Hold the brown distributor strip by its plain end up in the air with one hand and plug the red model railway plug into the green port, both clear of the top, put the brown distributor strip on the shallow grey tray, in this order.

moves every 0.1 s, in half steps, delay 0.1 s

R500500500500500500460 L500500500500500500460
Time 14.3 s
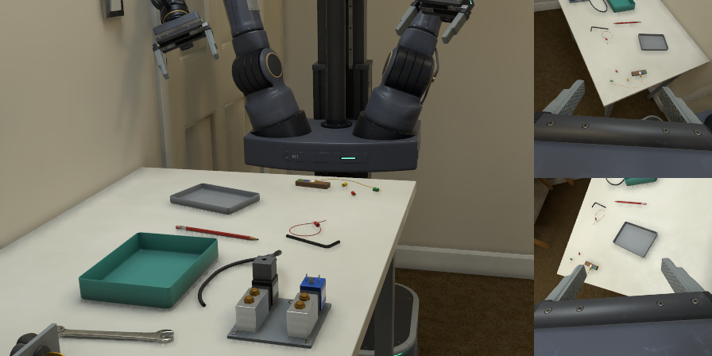C516 R454554658527567431406533495110e472490765 L581541649440563451431490572110e617500756

R510506487498500499460 L493510497500504500460
R524518467496500499460 L480524492499512497460
R542530443494500500500 L465540486500522496500
R554538425492500499460 L454552482498528495460
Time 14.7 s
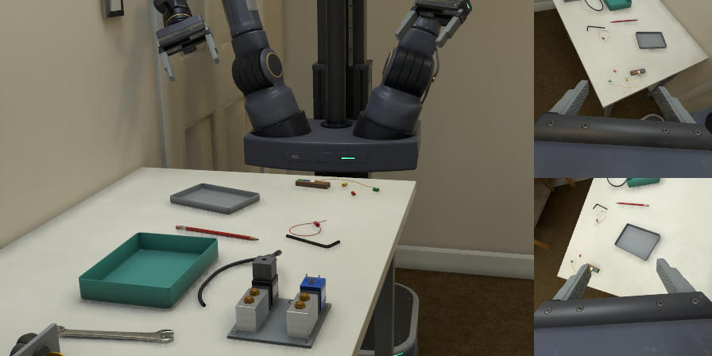C516 R457557653528565430406534494089e470490763 L578544648438564454435491575092e618499754

R562540415490498498460 L448558479498532495460
R566542410490498498460 L444560478498532495466
R564540414491498501467 L447558477498532495500
R564538414 L447558477498532495500
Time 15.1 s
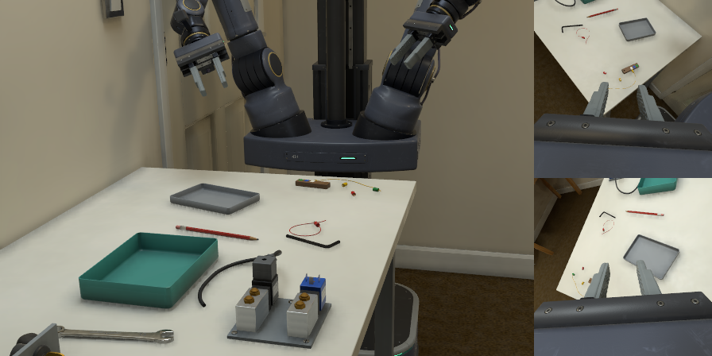C516 R470565636529561426406534491032e461490749 L567556644432566468453494588036e621494738

R564538414497498503500 L447556477498532495500
R565538412496496505500 L446556479498532495500
R564538414497496507500 L448556479498532495500
R564536414501494509500 L449556477498532495500
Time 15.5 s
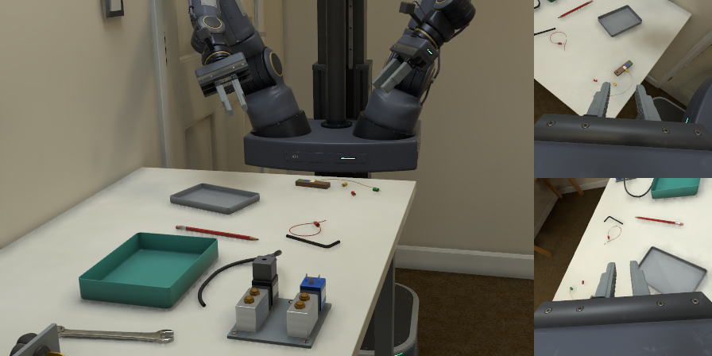C516 R483574618529560425406531488020e455494728 L556569639429568484475497597036e617490717

R566538414504494510500 L448558479498532495500
R564540416506494511500 L448558479498532495500
R564544416507492514500 L448560479498532495500
R562546415509490516500 L450560480498532495500
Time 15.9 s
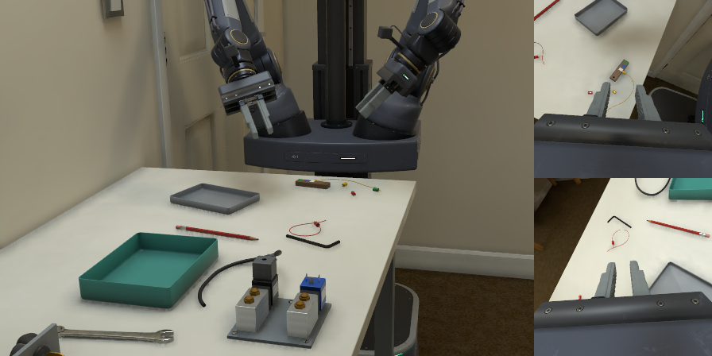C516 R496583600528565429404524485020e465497706 L545581634430571499498499600036e609491696

R562546419512490518500 L454560482498532495500
R560548420514490519500 L453560483497532497500
R560554420515490521500 L454564486498532495500
R552560424515490521500 L458566487498532495500
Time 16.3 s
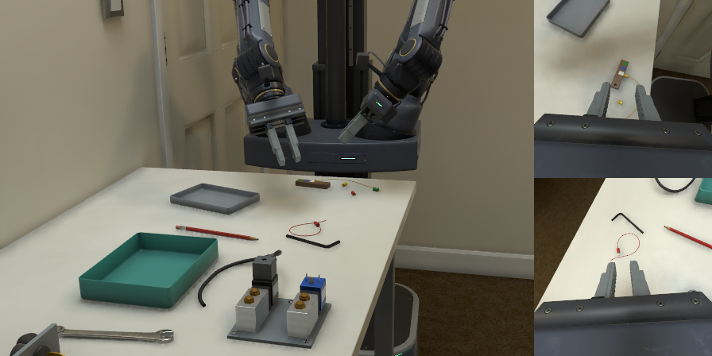C516 R509593582524575438403514479020e488505687 L535594630434573515521500598036e600497677

R549562431517490522500 L462564493498530495500
R537562444516490519500 L469560496498526495500
R527554464511492515500 L478548500497520497500
R513546477508494512500 L485538505499516497500
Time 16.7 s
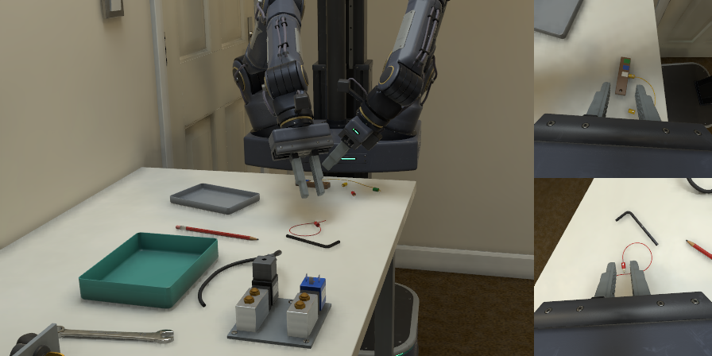C516 R518606569517584449404503473020e506524673 L528607628441576527541500591036e591506663

R506528491 L494522504498510499500
R501512498501498503500 L497508503
R499500502500500500500
hold
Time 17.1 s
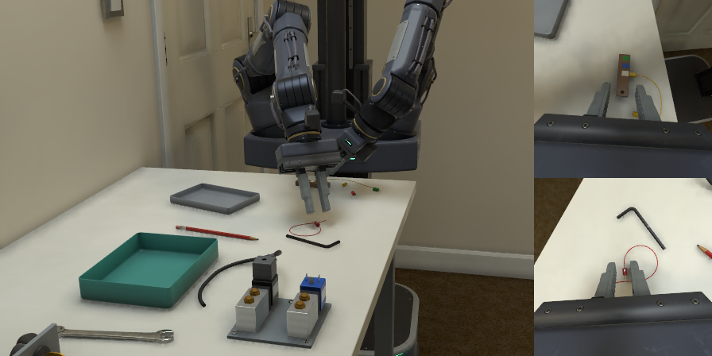C516 R519612567515587452404500471020e509532669 L527611628443576530546500589036e588510659

hold
hold
hold
R497496503 L499498504
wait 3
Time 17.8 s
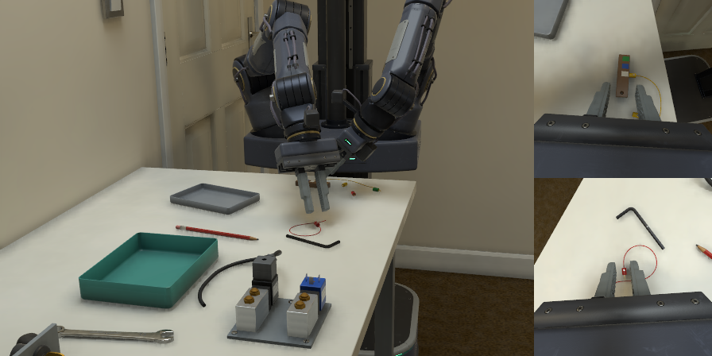C516 R519611567515586452404500471020e509532669 L527611629443576530546500589036e588510659

R500506500 L497504503
R501512498 L494510504
R501518498 L491516505501500498500
R499518497 L492516503
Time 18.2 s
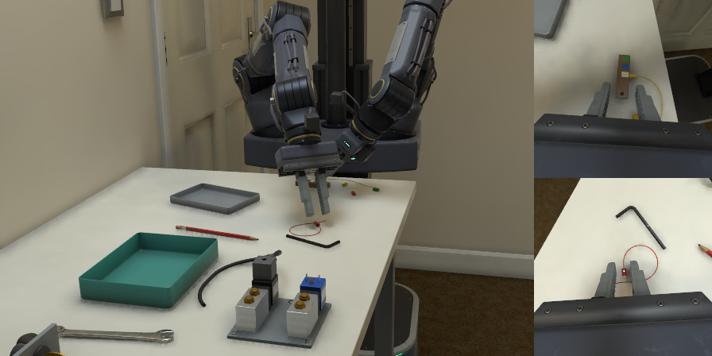C516 R519613566515587452404500471020e509533668 L526613629443577530546500589036e588511658

R501518498 L494516504
R500514500 L497514503
R502508501 L499510504
R499506502
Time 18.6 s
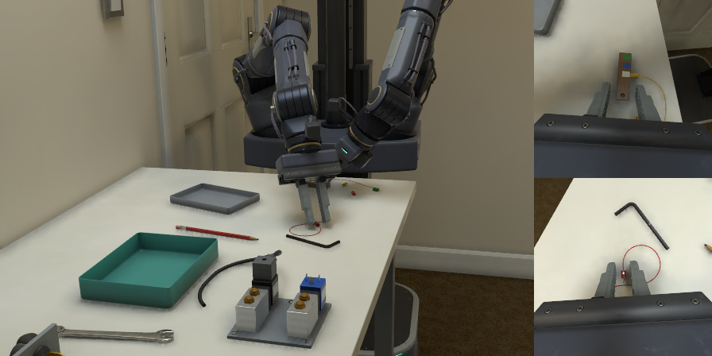C516 R519617566515587452404500471020e509536667 L525616629443577530546500589036e586512657

L499500502
hold
hold
R499498502500500500480 L499500502500498500464
hold
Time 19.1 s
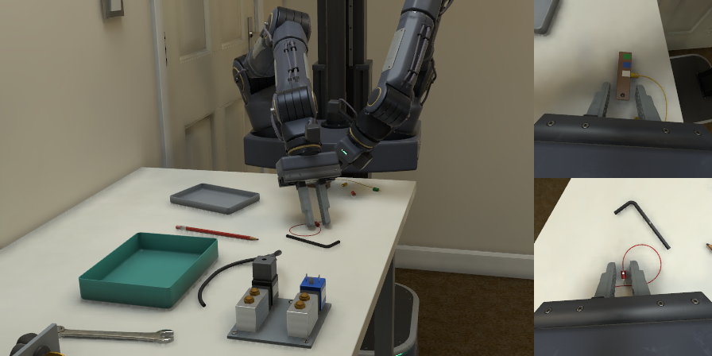C516 R519617566515587452404500471020e509537667 L525616629443577530546500589036e586513656

L499498502
hold
hold
hold
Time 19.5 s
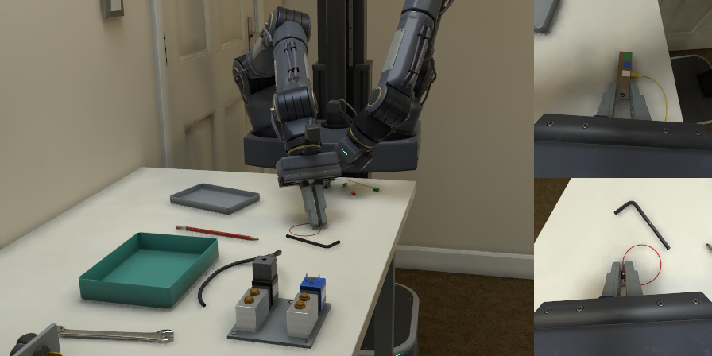C516 R519618566515587452404500471007e509537667 L525616629443577529545499589019e586513656

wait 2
R486472509500498500500 L499488504
R471446519500496500500 L500476504
R458418535494484498500 L500464504
R454410551491470496500 L500460504
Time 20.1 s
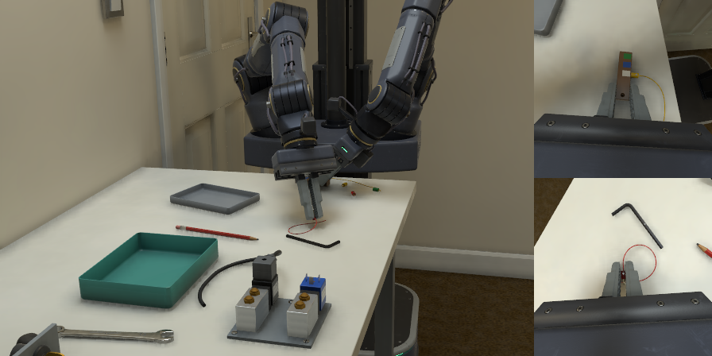C516 R517613567515587452405500470007e507532668 L525614629443577529545499589019e587511657

R452406567486458497500 L499456504
R456414577486452497500 L498456506499502502500
R463426587486448499500 L499456504499504504500
R466432590484446502500 L499454504499506504500
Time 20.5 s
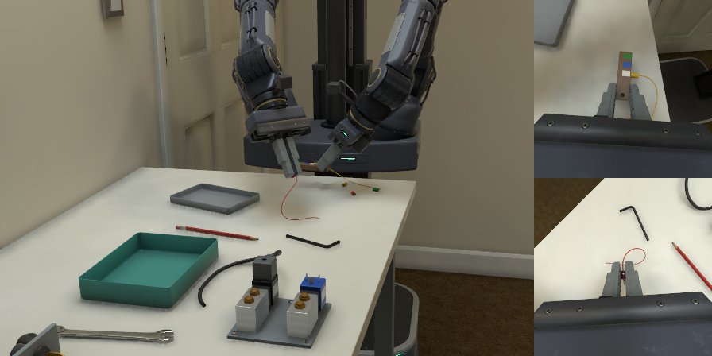C516 R508595579530582451416498446007e490513680 L525606630443577529546500589019e588507662

R472440592483444504500 L497452501498506506500
R479450586483444506500 L497454503498506506500
R481460581483444506500 L497456501500506506500
R483464580482442508500 L496454500500506506500
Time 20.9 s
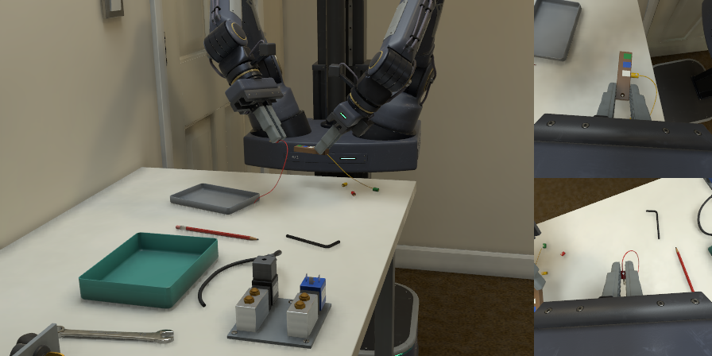C516 R502583597546577455442488420007e473502694 L524597630442575531549503587019e590504666

R487468577482442508500 L494454498498506506500
R490472574480444507500 L494456500498506506500
R492476568480446507500 L493456497498506506500
R492478568481444510500 L491456496498506506500
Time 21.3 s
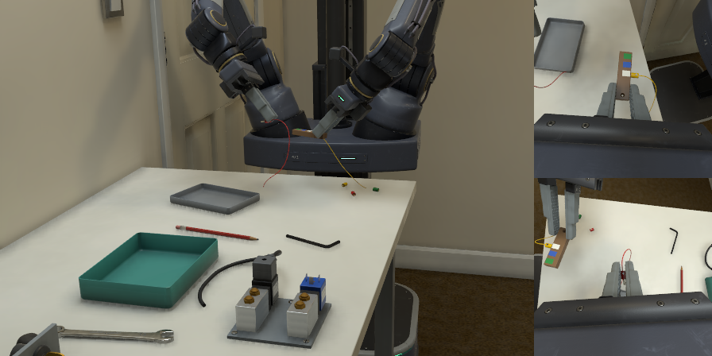C516 R499576613557574466479473406007e463499704 L523588630440573532553506585019e591502668

R495480567481444510500 L490458494500506506500
R496480563481446510500 L488460491500506506500
R500482565479446509500 L485460488498506506500
R503484564479446509500 L481462488498506506500
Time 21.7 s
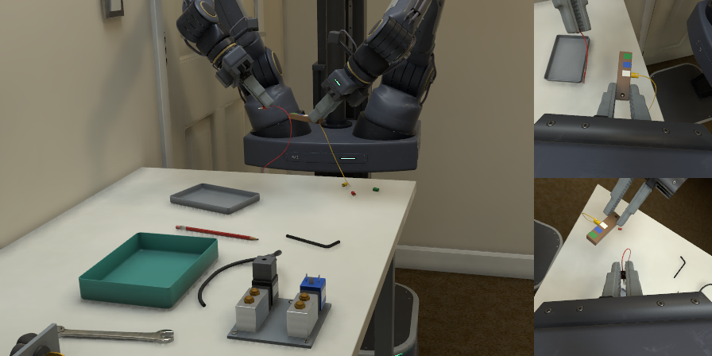C516 R498571626563574478517459410007e459497711 L521579628438571534556508582019e592502669

R509484564478444511500 L478466485498506506500
R516488556480444512500 L477470482498506506500
R526492538484450509500 L477474482498504506500
R533496520484458507500 L478480485500504504500
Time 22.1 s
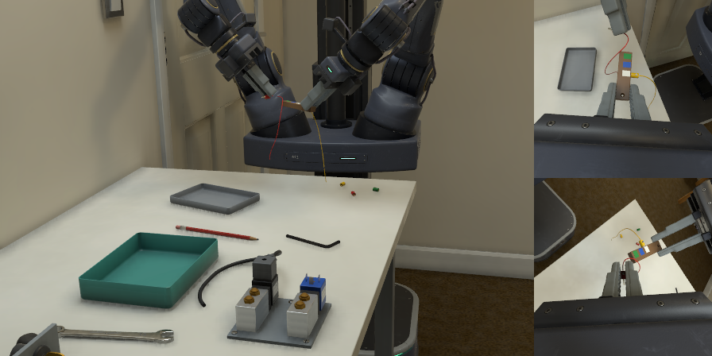C516 R500569638563577492552450431007e458495717 L517572625438569536559512580019e590503667

R532498502487464506500 L479486487500504504500
R527500491490472504500 L484488491
R520502487495486502500 L489492496499502504500
R518502488497494501500 L493494497
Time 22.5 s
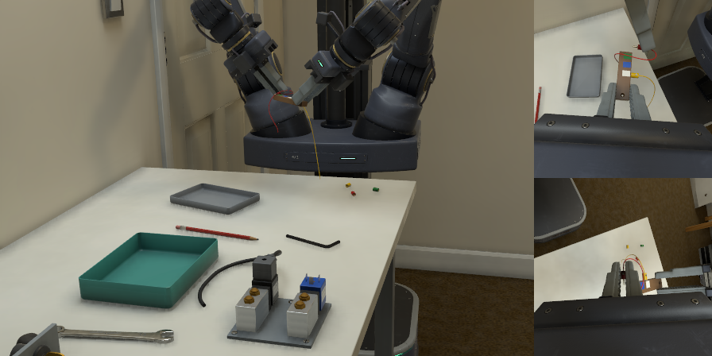C516 R505568640561579501570447452007e459496713 L513569622437568538561513578019e587505664

R510500491 L496496500
hold
hold
hold
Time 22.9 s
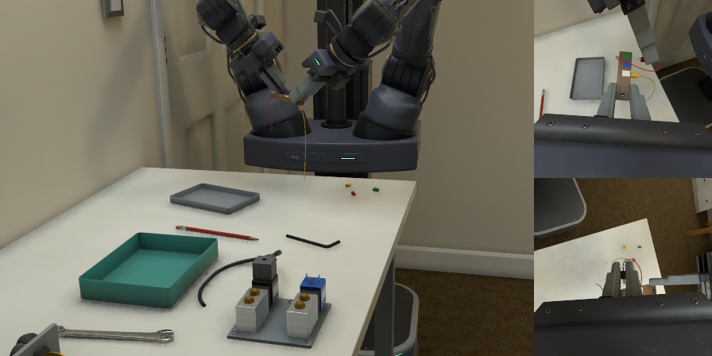C516 R508569637561579502571447454007e460497710 L511568621436567538561514578019e586505664

hold
hold
L504500501
R503500503
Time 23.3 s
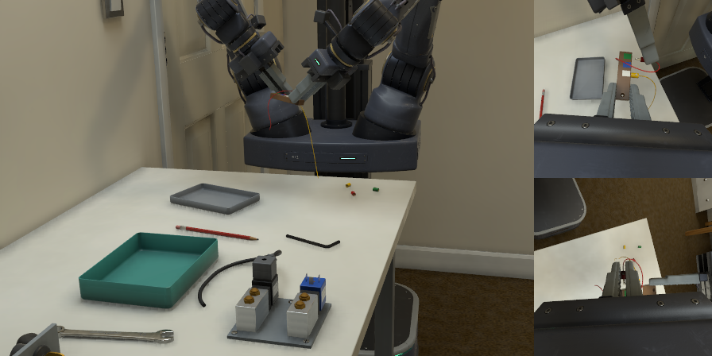C516 R508569637561579502571447454007e460497710 L511568621436567538561514578019e586505664

hold
R501498503
hold
hold
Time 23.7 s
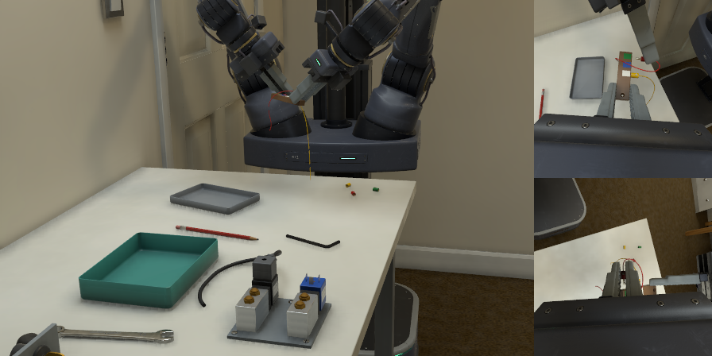C516 R508569638561579502571447454007e460497710 L512569621436567538561514578019e587505664

hold
hold
hold
hold
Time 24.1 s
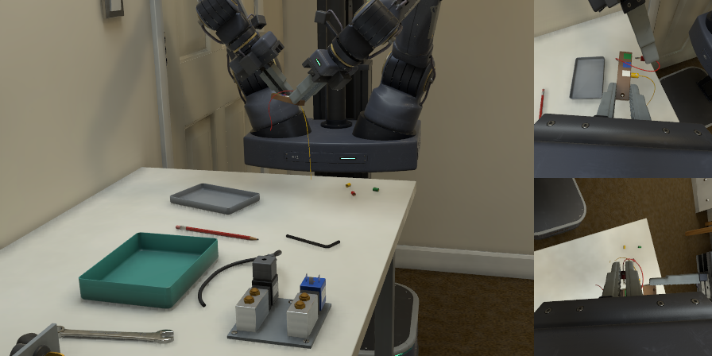C516 R508569638561579502571447454007e460497710 L512569621436567538561514578019e587505664

hold
hold
hold
hold
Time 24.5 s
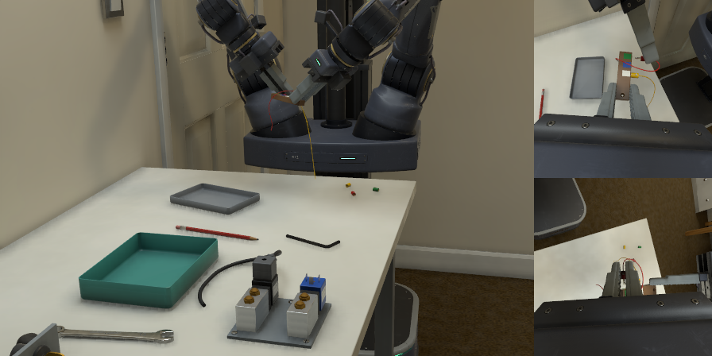C516 R508569638561579502571447454007e460497710 L512569621436567538561514578019e587505664

hold
hold
hold
hold
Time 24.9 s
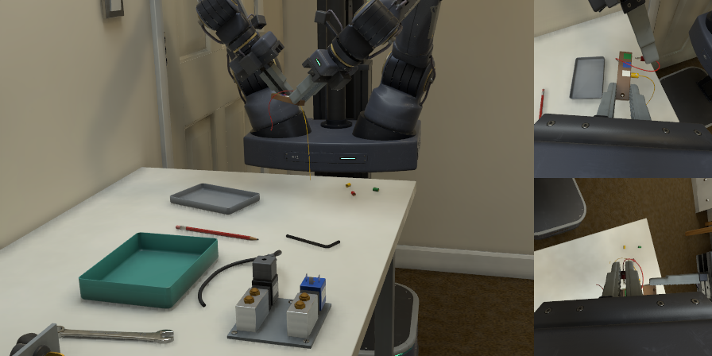C516 R508569638561579502571447454007e460497710 L512569621436567538561514578019e587505664

hold
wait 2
R501500498500502500500
R500500496
R496498494
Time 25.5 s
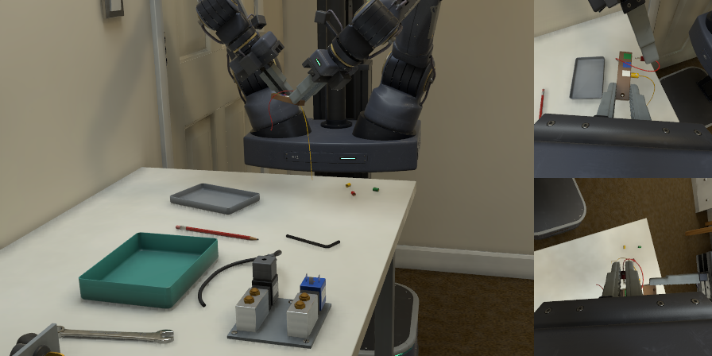C516 R508569637561579502571447454007e460497710 L512569621436567538561514578019e587505664

R493498495
R494498493
R494498493499500502500
R492496493499498502500
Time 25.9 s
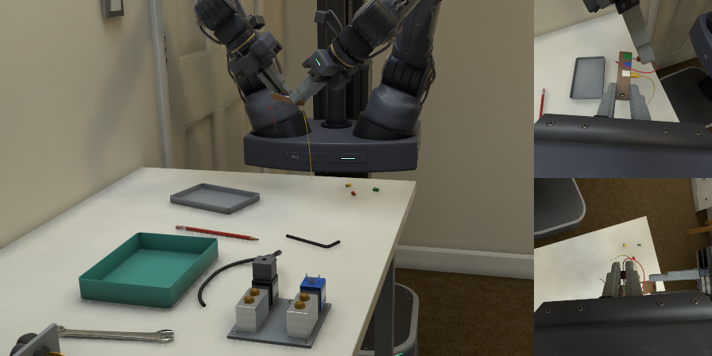C516 R507569636561579502571447454007e460498709 L512569621436567537561515578019e587505664

R490496492497496501500
R489498489497496501500
R489498489
R489496489499498504500
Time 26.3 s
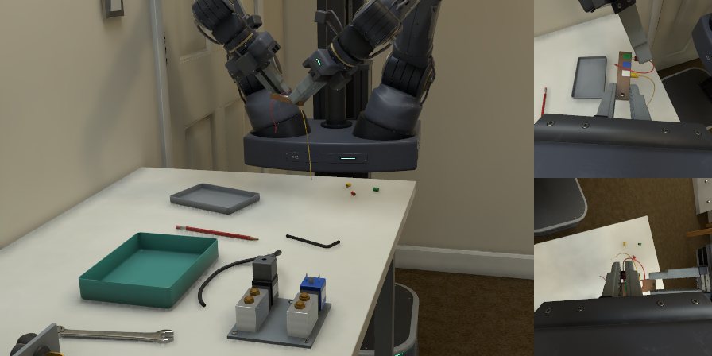C516 R506569635560580503572447456007e459499707 L511568620435567536560515579019e587505664

R491496490
R497498497
R499498502498504499500 L503500510501506498500
R502498505498506499500 L503498510
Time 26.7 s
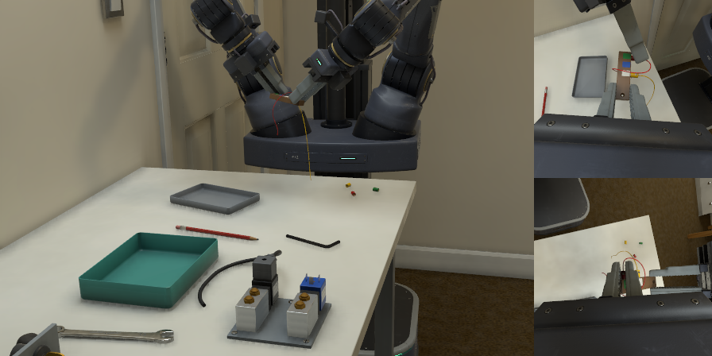C516 R505568633559580505574448457007e460499706 L512568620435567536559515579019e587505664

R504500506498506499500
R506500507500506500500
R504500506501506498500
hold
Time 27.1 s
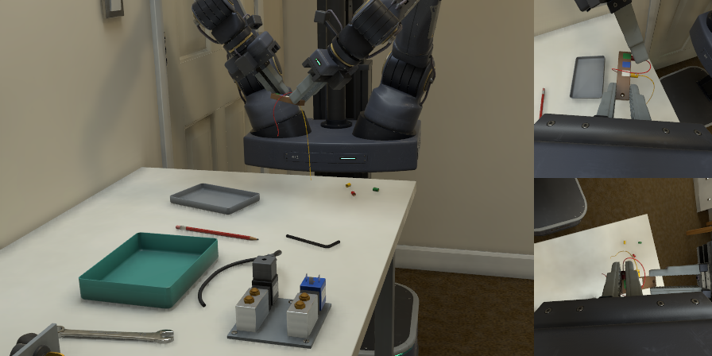C516 R506569634560580502572447455007e460498708 L512569621437568537561514578019e586505664

hold
hold
R503498503500498500510
R503498503500498500509
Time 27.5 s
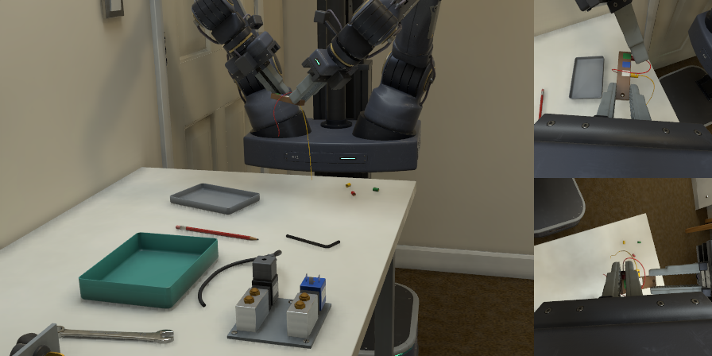C516 R506569635561580501571447453007e459498708 L512569621437568538562514577019e586505664

hold
R501500503500500500500
hold
hold
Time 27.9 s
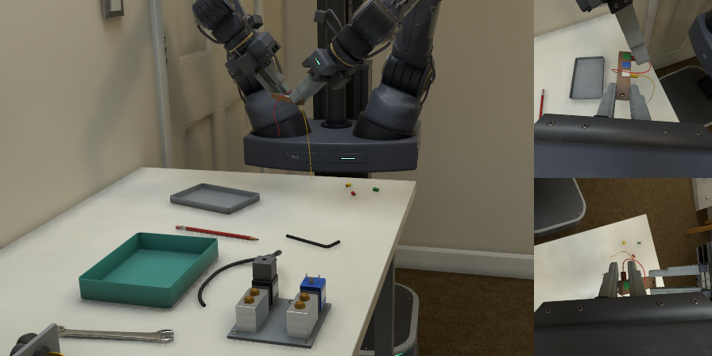C516 R506569635561580502571447454016e459498708 L512568621437567538562514577019e586505664

R500496504
R495486513
R487474523 L494500500500498500500
R469464535 L471500491501494498500
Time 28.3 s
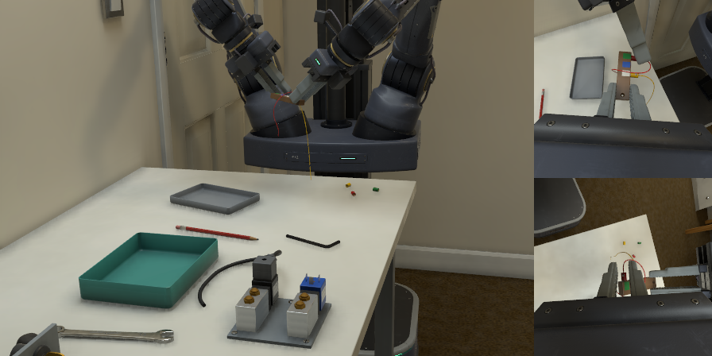C516 R506568636561580501571447454016e459498709 L512568621436567538561514578019e586505664

R450462540 L446504479502488494500
R427462542 L419510470503482493500
R417464540 L406518467503478493500
R419466537 L399524466503476493500
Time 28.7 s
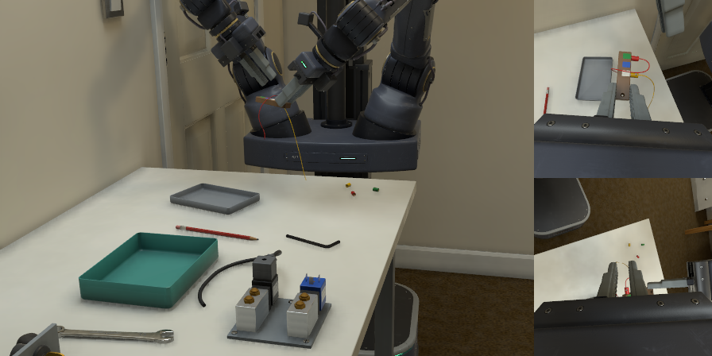C516 R496561643561580501571447454016e457495719 L502570617436569534556511582019e580508661

R431472533 L401532467504476491500
R449478525 L405540469504476491500
R467484517 L410550473503476493500
R486492509 L420562475503476493500
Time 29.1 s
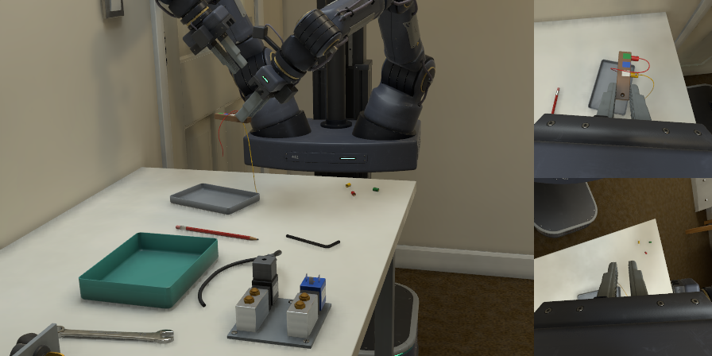C516 R481555649561579501571446454016e456494725 L482576610436572526543505590019e564517657

L433576478503476493500
L457590485503478493500
L484596491500482494500
L511590500
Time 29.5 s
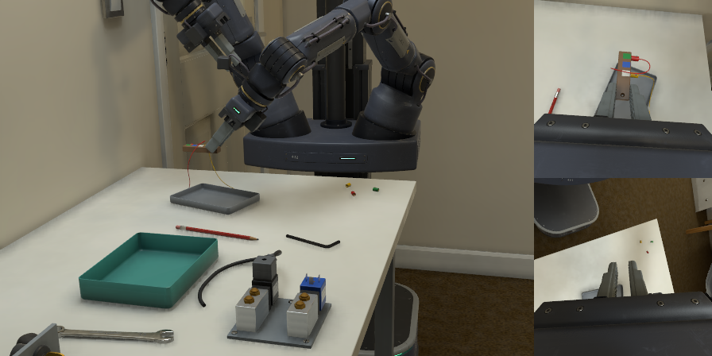C516 R479554650561579501571447454016e456494726 L467591606437576518528501596019e552527655

L526574504500496500500
L530550506
L525532503
L514512503
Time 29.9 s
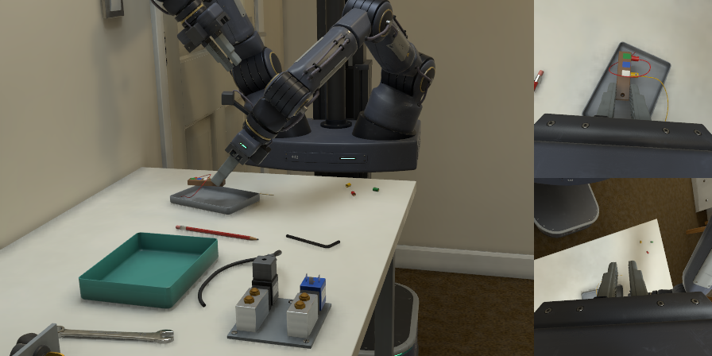C516 R479554650561579501571447454016e456494726 L470607606437576515523500597019e553530652

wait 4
R503498503
R504498501
hold
R504498501
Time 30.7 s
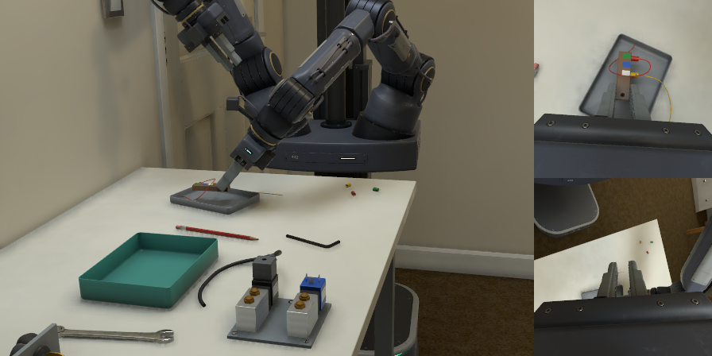C516 R479554650561579501571447454016e456494726 L472609606437576515523500597019e554530652

hold
hold
L506506502
L511512504
L515518506
